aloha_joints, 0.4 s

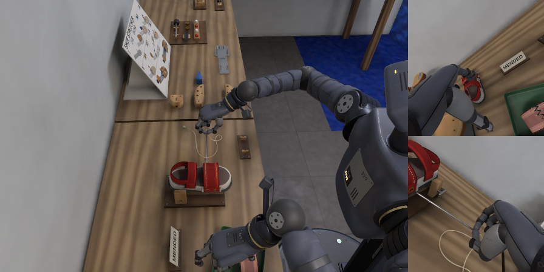R joints 29 68 -25 120 52 -58 36, 542 -304 74, 24 12 -96, 96 13 25, 0, tips 18 38 106, 19 51 108, 7 45 63, -10 43 56, -22 42 51. L joints 105 61 -78 123 76 -91 64, 484 230 213, 0 0 -100, -100 -5 0, 96, tips 15 12 123, 24 -105 125, 6 -106 125, -10 -40 66, -22 -39 60. Torso joints 545. Base. Camera 525 586 986, 2 -69 -72, -100 -2 0
[1.825, 1.060, -1.364, 2.149, 1.325, -1.585, 1.111, 1.00, 0.015, 0.012, 0.123, 0.024, -0.105, 0.125, 0.006, -0.106, 0.125, -0.010, -0.040, 0.066, -0.022, -0.039, 0.060, 0.514, 1.187, -0.439, 2.101, 0.908, -1.014, 0.633, 0.00, 0.018, 0.038, 0.106, 0.019, 0.051, 0.108, 0.007, 0.045, 0.063, -0.010, 0.043, 0.056, -0.022, 0.042, 0.051, 0.545, 0.000, 0.000, 0.000]

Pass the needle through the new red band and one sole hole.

[1.825, 1.060, -1.364, 2.149, 1.325, -1.585, 1.111, 1.00, 0.015, 0.012, 0.123, 0.024, -0.107, 0.124, 0.006, -0.106, 0.125, -0.010, -0.040, 0.065, -0.022, -0.039, 0.060, 0.533, 1.130, -0.467, 2.091, 0.879, -1.026, 0.627, 0.00, 0.018, 0.044, 0.104, 0.021, 0.043, 0.101, 0.007, 0.045, 0.063, -0.010, 0.043, 0.057, -0.022, 0.042, 0.051, 0.545, 0.000, 0.000, 0.000]
